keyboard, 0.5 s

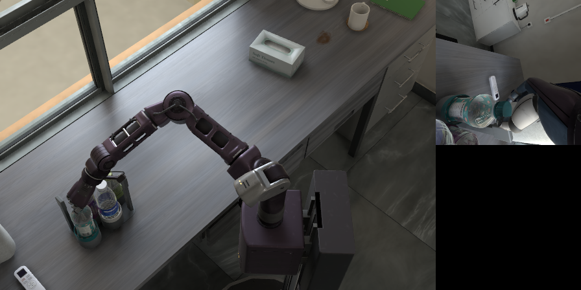R -428 1514 853, -42 89 16, -35 1 -94, 16, tips 13 19 104, 12 59 105, 6 37 53, -9 36 47, -18 35 43. Base. Camera 1747, 0 81 58, 100 0 0

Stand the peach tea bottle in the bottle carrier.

> a2 f13 l1 x15
